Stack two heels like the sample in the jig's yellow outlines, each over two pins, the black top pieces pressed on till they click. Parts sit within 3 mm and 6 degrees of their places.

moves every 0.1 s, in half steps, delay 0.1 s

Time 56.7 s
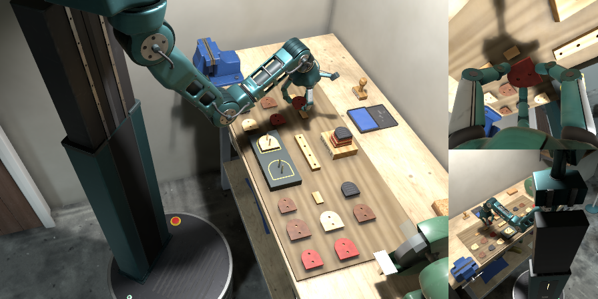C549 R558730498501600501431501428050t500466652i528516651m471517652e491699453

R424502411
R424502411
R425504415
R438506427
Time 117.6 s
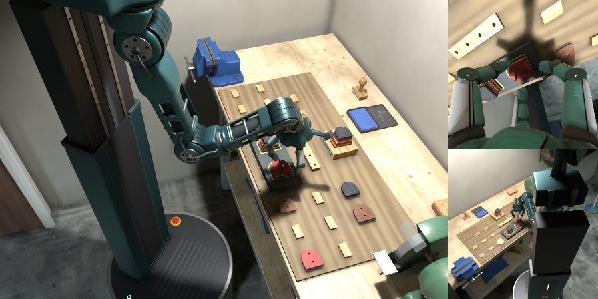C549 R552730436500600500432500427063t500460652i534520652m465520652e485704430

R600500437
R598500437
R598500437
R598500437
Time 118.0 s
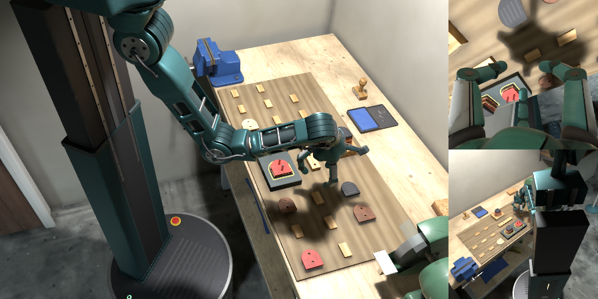C549 R572731423499600500432500427063t500460652i534520652m465520652e502695423

R597502439
R595504439498502498500
R582522447
R564542458
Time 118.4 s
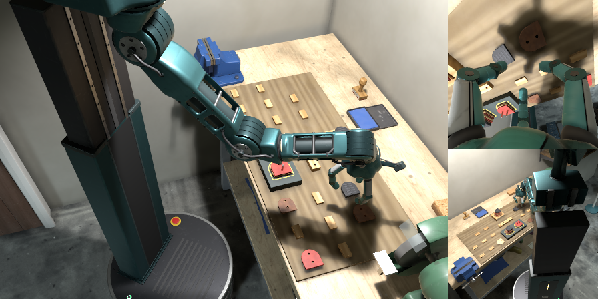C549 R591731411499600500431499428063t500460652i534520652m465520652e519680416

R536552477
R516548490
R504534499
R502516500
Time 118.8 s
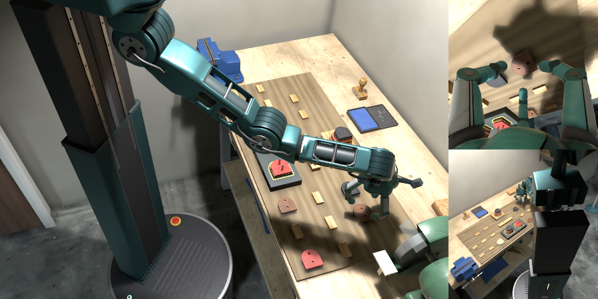C549 R598741406499600500431499428063t500460652i534520652m465520652e524673413

R500506502500500498500
hold
R500502500
hold
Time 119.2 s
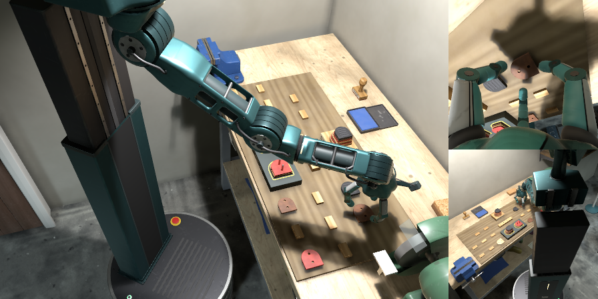C549 R598742406500600500431500428063t500460652i534520652m465520652e524673413

hold
R500506500
R498514500
R498524502
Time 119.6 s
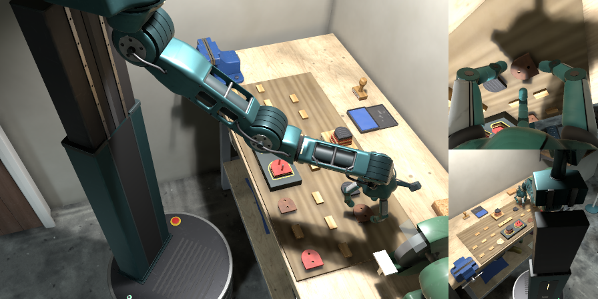C549 R598743406500600500431500428063t500460652i534520652m465520652e524673413

R498532502t500502500i498499500m502499500
R498528502t500504500i496498500m504498500
R498520500
Rt500504500i497498500m504498500
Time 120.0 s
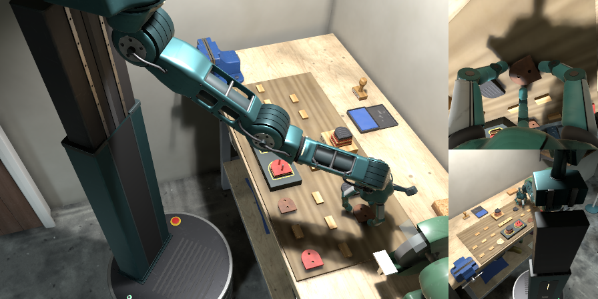C549 R598748407500600500431500428058t500462652i532519652m468519652e526670413

Rt500504500i497498500m504498500
R500500500t500504500i497498500m504498500
Rt500499500i500500501m501500500
Rt500509498i489493497m512493496
R500498500t500519493i476486489m524486489
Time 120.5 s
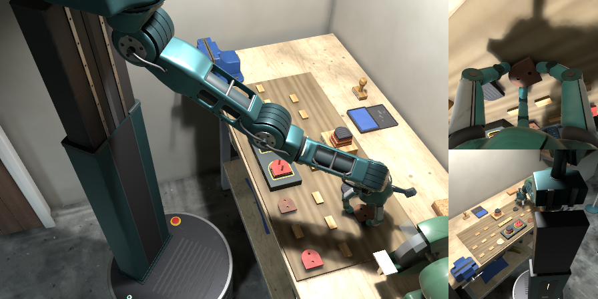C549 R598749406500600500431500428051t500466652i529517652m471517652e526670413

R500488500t500527489i467481482m533481482
R500472500i469482482
R498444502i470482483
R491422505
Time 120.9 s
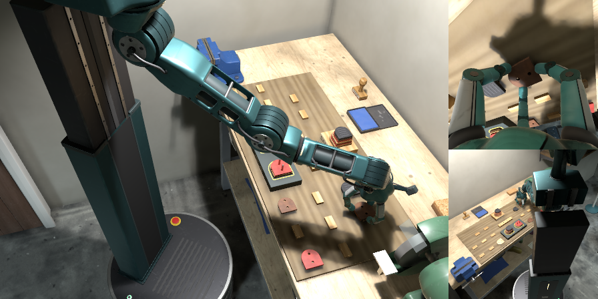C549 R598743407500600500431500428048t500467652i527516651m472516652e523674414

R471424520
R447440535
R424464550
R411482558
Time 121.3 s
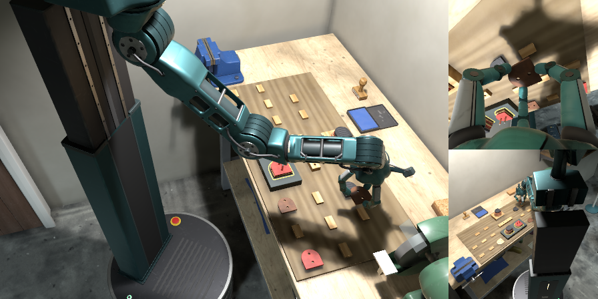C549 R589731413501600500431501428048t500468652i527516651m472516652e513686418

R400498563
R398502565
R400502567
R400502567
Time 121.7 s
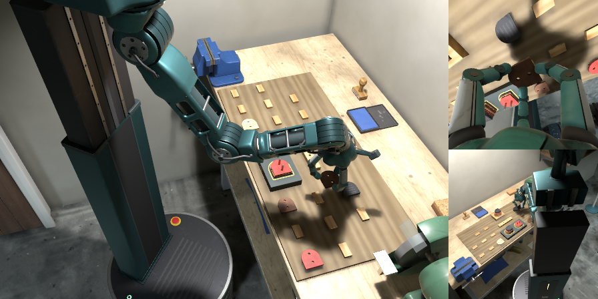C549 R568730425501600500431500428048t500468652i527516651m472516652e496699426

R400502565
R400502565
R413504559
R427506548
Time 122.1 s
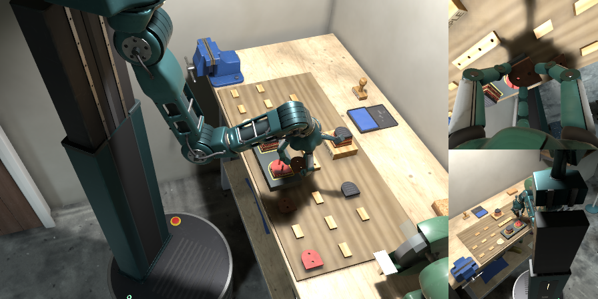C549 R549730438501600500431500428048t500468652i528516651m472516652e479705432

R451514532
R471526518
R489526507
R498516502
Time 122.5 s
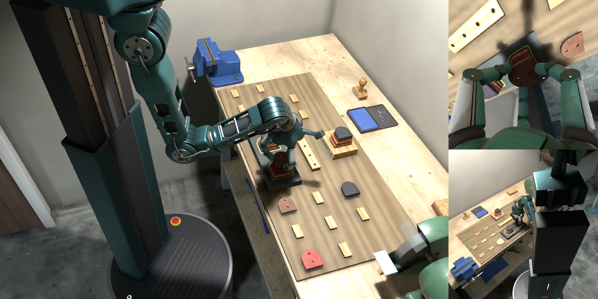C549 R541734443500600500431500428048t500468652i528516651m472516652e471707433

hold
hold
R500500500
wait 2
R500504500
R498510500
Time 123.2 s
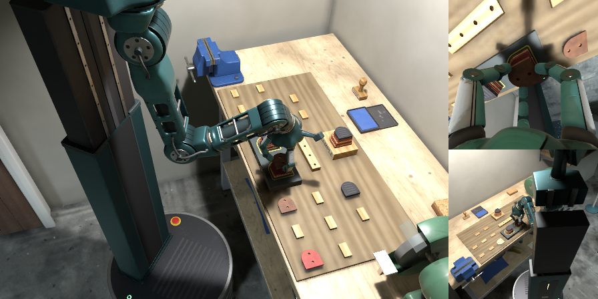C549 R542735443500600500431500428048t500468652i528516651m472516652e471707433

R498516502
R498522500t500523491i473484486m529482485
R500524500t500511497i487492495m514492495
R500524500t500499500i500500501m500500501
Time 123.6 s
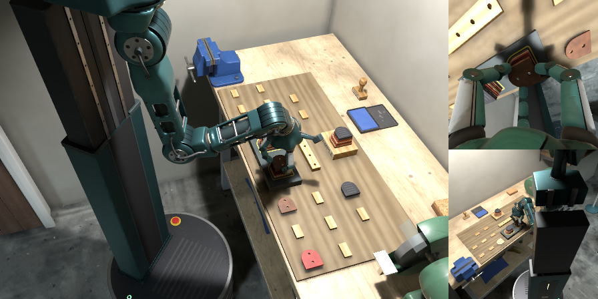C549 R541738443500600500431500428048t500467652i528516651m472516652e469708434

R500518500i501500500m499500500
Rt500499500i501501500m499501500
Rt500498500i501501499m499501499
Rt500497500i502501500m497501500
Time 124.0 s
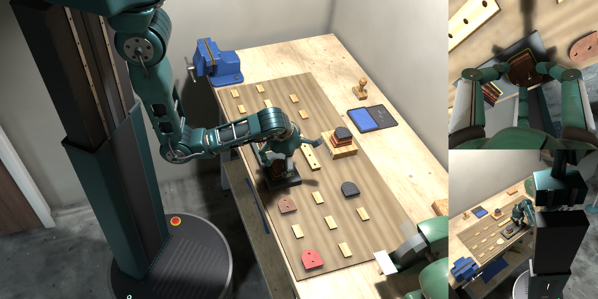C549 R541741443500600500431500428053t500465652i530517652m470518652e468708434

Rt500497500i502501500
Ri502501500m497502500
R500492500t500499500i502501500
R500480500t500499500i502501500
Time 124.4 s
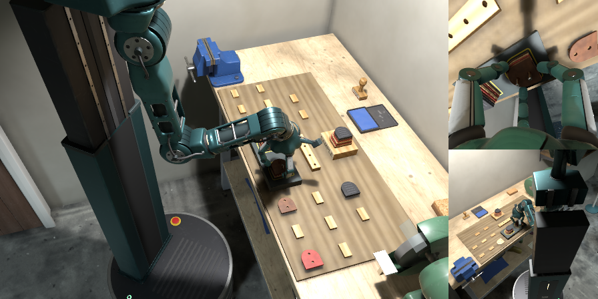C549 R541741443500600500431500428059t500462652i532518652m467519652e468708434

R497458508
R493440521
R481446548500496500500
R467472580500490502500
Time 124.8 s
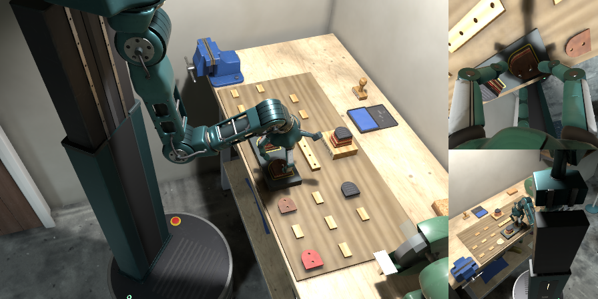C549 R540732446501600500431500428061t500461652i533519652m466520652e470707434

R458494601500486502500
R455502609500486500500
R455502607502488500500
R457502607502488500500
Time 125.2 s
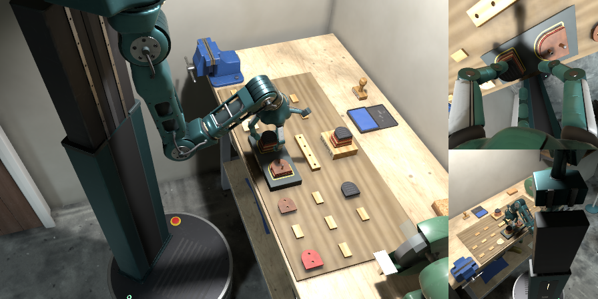C549 R531730469500600499439500421061t500461652i533519652m466520652e467708437

R457504605502488500500
R457506605502486500500
R463520590502488500500
R472542569502492500500
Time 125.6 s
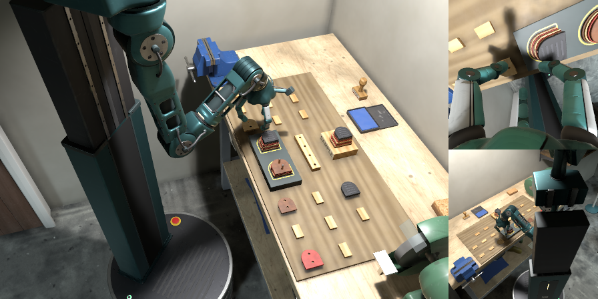C549 R522732489500600499446500416061t500461652i533519652m466520652e467707441

R482552540
R492548517
R499532504
R500516500
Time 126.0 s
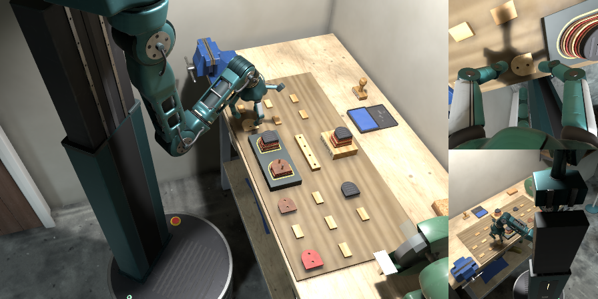C549 R520741495500600500447500415061t500461652i533519652m466520652e464708440

R500506498
hold
R500500500
hold
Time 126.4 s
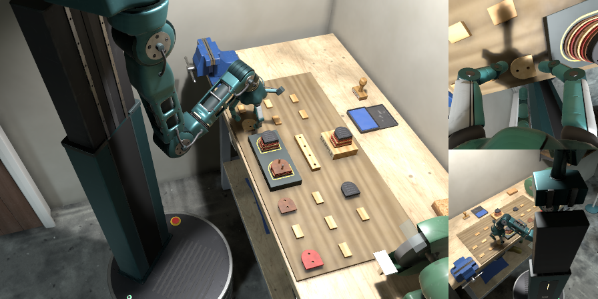C549 R520742495500600500447500415061t500461652i533519652m466520652e464708439

hold
R500508500
R500522500
R500532500t500504500i497498500m504498500
R500534500
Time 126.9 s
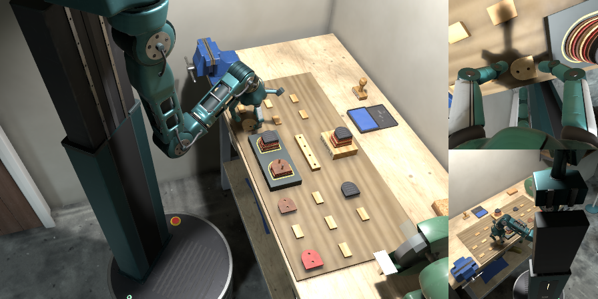C549 R520745495500600500447500415061t500461652i533519652m466520652e463708439

R500524500t500504500i497498500m504498500
R500512500t500504500i497498500m504498500
Rt500504500i497498500m504498500
Rt500504500i497498500m504498500
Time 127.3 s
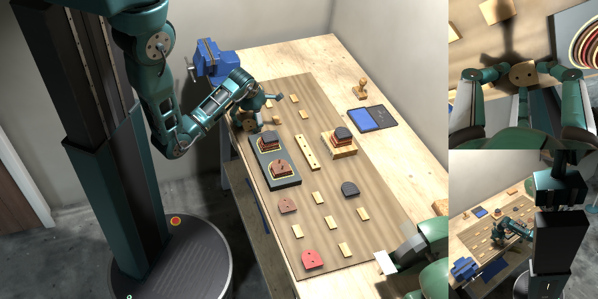C549 R520749495500600500447500415051t500467652i530517652m471517652e462708438

Rt500505499i493496499m507496498
Rt500515494i481489492m520489491
R498492500t500525489i470483484m531482483
R500478500t500526488i468482482m532482482
R500452498
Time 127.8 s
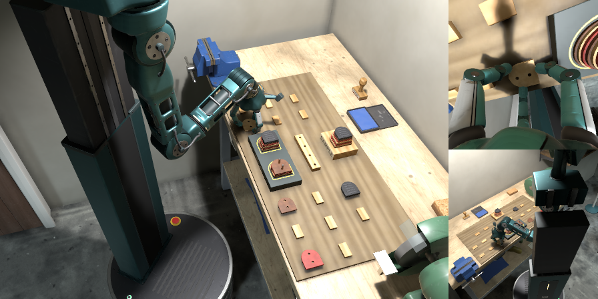C549 R520747495500600500447500415046t500469652i528516652m473515652e463708438

R503426494
R512420473
R526430443
R536456412
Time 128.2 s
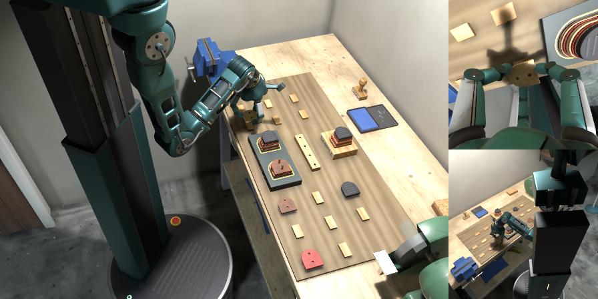C549 R522734491501600500447501415046t500469652i527516651m473515652e466708440

R543480397
R546496389498502502500
R546500389
R546500389
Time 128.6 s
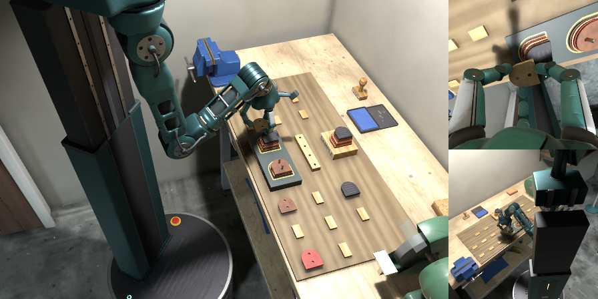C549 R530730470500600501446500416046t500469652i527516651m473515652e468708437

R546500389
R542502399498502500500
R536504414
R524512441
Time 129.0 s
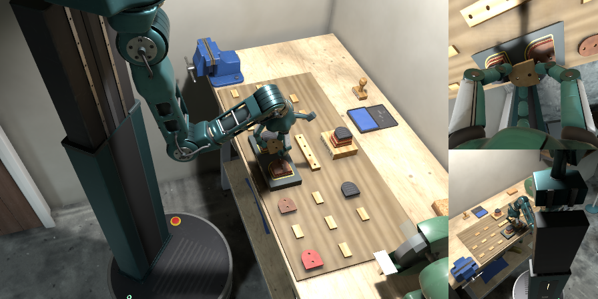C549 R540731447500600500445500416046t500469652i528516651m473515652e473707434

R515522468
R506524487
R501516496
R500506500
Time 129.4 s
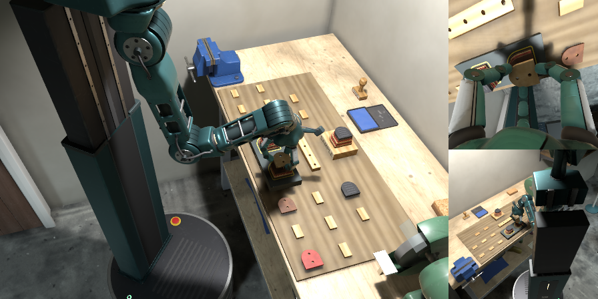C549 R542734443500600500446500416046t500469652i528516651m473515652e474707433

hold
hold
R500504500
R500510500
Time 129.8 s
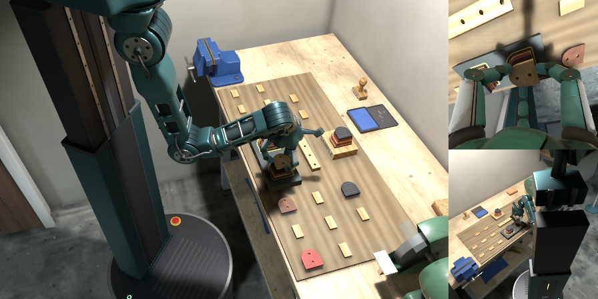C549 R542735443500600500445500416046t500469652i527516651m473515652e473707433

R498516500
R498518500t500519492i476486488m524486488
R500520500t500507498i491495497m509495497
R500518500t500499500i501500500m499500500
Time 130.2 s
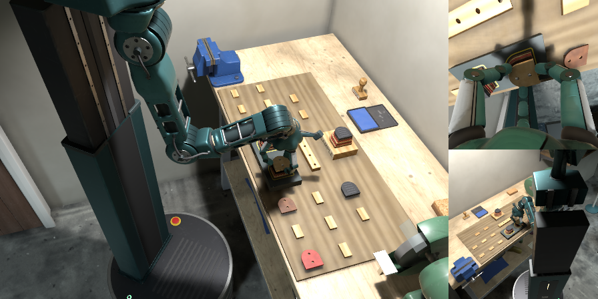C549 R542739443500600500445500416047t500468652i528516652m473516652e472707433

R500512500t500499500
Rt500499500i501501500m499501500
Rt500498500i501501500m499501500
Rt500497500i503502500m497502500
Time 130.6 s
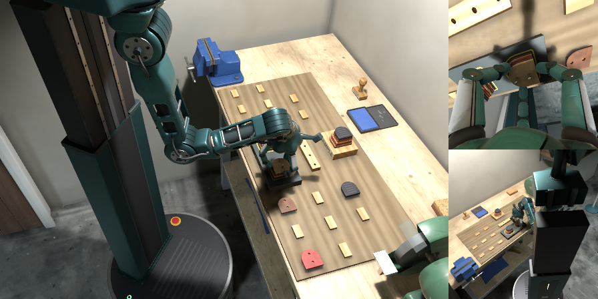C549 R542740443500600500445500416052t500466652i530517652m471517652e471707433

Rt500497500
R500498500
R500490502t500499500m498501500
R500478500
